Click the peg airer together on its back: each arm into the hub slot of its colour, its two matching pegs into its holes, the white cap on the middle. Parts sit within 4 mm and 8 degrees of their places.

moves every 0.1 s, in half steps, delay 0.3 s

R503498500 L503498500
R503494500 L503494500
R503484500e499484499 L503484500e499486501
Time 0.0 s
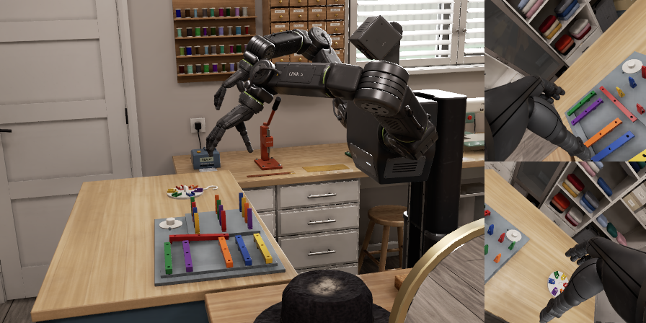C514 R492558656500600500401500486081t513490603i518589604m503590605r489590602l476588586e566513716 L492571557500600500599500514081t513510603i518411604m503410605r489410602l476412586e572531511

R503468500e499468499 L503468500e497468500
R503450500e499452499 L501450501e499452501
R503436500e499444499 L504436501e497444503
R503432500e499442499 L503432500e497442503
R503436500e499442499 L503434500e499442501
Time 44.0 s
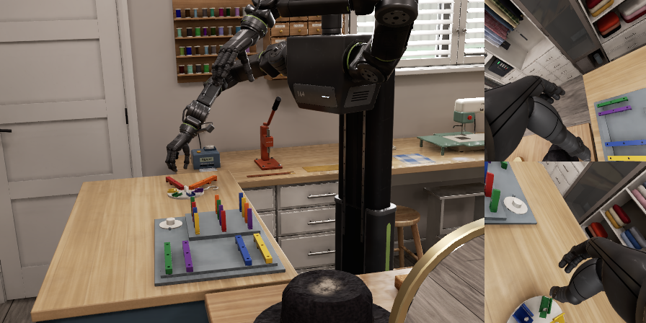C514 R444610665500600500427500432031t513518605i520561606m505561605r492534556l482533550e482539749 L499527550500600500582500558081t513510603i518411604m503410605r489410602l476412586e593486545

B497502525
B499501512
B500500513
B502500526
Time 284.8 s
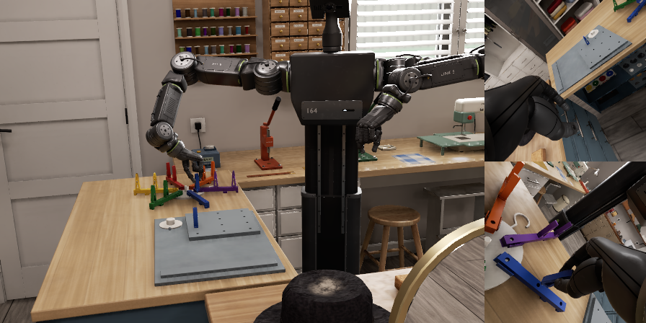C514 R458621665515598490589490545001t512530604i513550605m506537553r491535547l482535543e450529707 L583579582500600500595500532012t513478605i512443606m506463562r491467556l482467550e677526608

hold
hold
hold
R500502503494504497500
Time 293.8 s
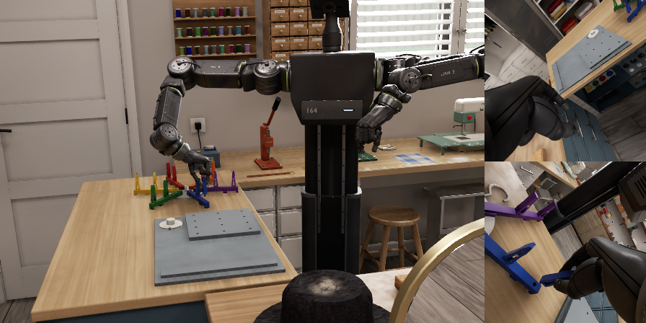C514 R465619651521596484588488546002t513529604i513549605m505538553r492534548l482535543e447533701 L583579582500600500595500532012t513478605i512443606m506463562r491467556l482467550e677526608

R503504500499502501500
R501522501
R503538503
R501534501499500501500
R501518501
R501504501
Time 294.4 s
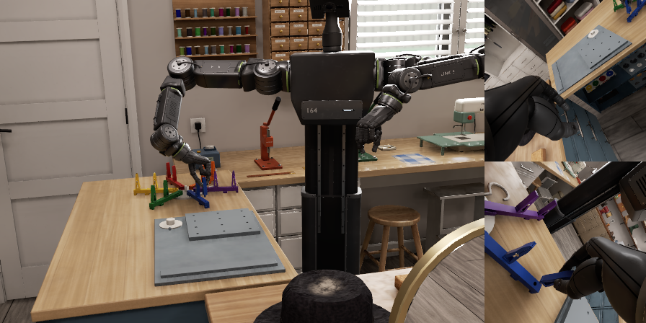C514 R465621651521596484588489546002t513529604i513549605m505538553r492534548l482535543e447534700 L583579582500600500595500532012t513478605i512443606m506463562r491467556l482467550e677526608

hold
hold
hold
R501502501499502499500
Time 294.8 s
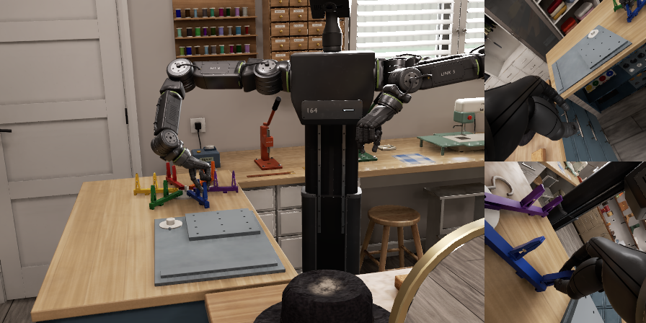C514 R465624651520596483588489546001t513530604i513549605m505538553r492534548l482535543e447535699 L583579582500600500595500532012t513478605i512443606m506463562r491467556l482467550e677526608

R501504501499506499500
R501508501
R501514501500506500500
R500520500500504500500
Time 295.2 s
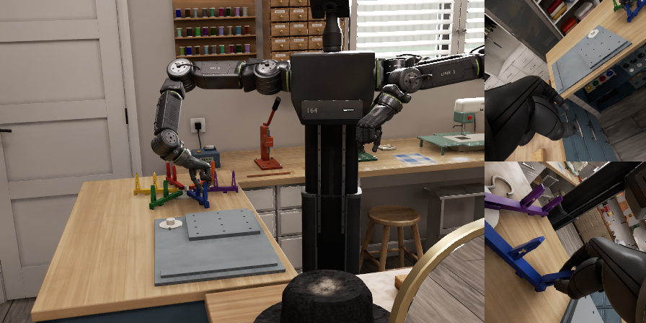C514 R465624651521596483588489545001t513530604i513549605m505538553r492534548l482535543e447535699 L583579582500600500595500532012t513478605i512443606m506463562r491467556l482467550e677526608

R500526500500504500500t503509497r500501499l500501499
R500526500500504500500
R499526501t502509498i502488496
R499520501
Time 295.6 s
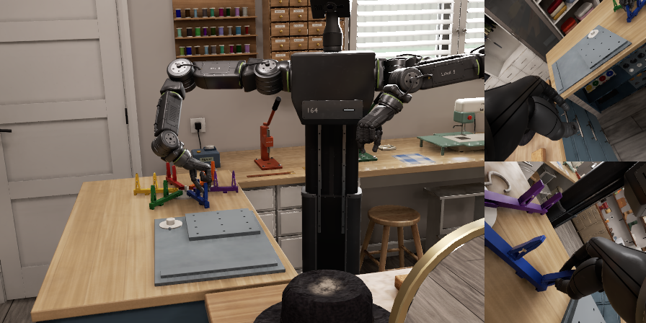C514 R466625650520596482590489542001t512531603i513550605m505538552r492535548l482535543e447535698 L584579582500600500595500532012t513478605i512443606m506463562r491467556l482467550e677526608

hold
hold
hold
R500510500t501508498i501492498r500501500
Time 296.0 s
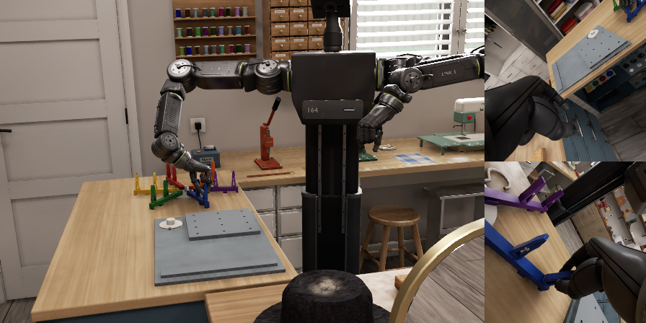C514 R466626650520596481590489541002t511529604i513549605m505538551r492535547l482536543e447536698 L584579582500600500595500532012t513478605i512443606m506463562r491467556l482467550e677526608

R501502501t500503499i500497499m500500501
R501500501t500499500i500501500r500499500
R501496501i500501500r500499500
R504486501t500498500i500502500
R504470501t500498500i500502500
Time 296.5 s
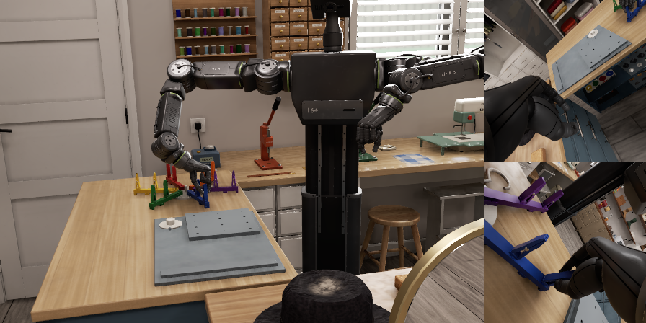C514 R466626650520596482590489541003t511529604i513550605m505538551r492536547l482536543e447535698 L583579582500600500595500532012t513478605i512443606m506463562r491467556l482467550e677526608

R504448501t501496500i500504500m500500501r500500501l500500501
R503430503
R503432503t501497500i500503500m500497503r500499503l501498502
R500442503m500498506l500499503
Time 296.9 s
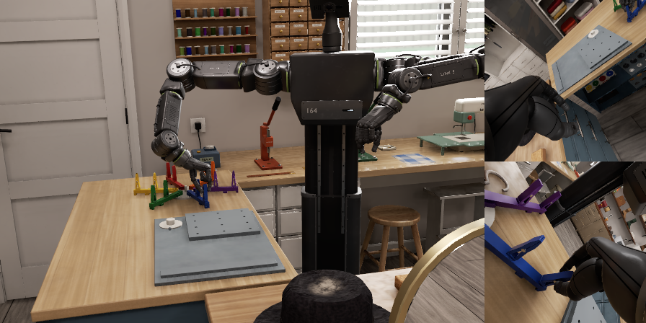C514 R466623650520596482590489541007t511526604i513553605m505538552r492535547l482536543e447534700 L583579582500600500595500532012t513478605i512443606m506463562r491467556l482467550e677526608

R501464501t500498500m500501506r500499505l501498505
R501482501i499501500m500501506l500499504
Rm500500505r500500503l500500502
Rr499500503l500500501
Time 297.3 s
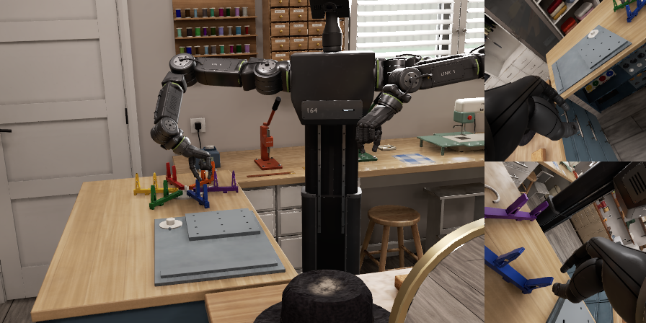C514 R466614650520596481590489541010t512523604i513556605m505536556r492534550l482534545e448531704 L583579582500600500595500532012t513478605i512443606m506463562r491467556l482467550e677526608

Rl500500501
hold
hold
Rl500500501
Rt501496501i500505501m500500504
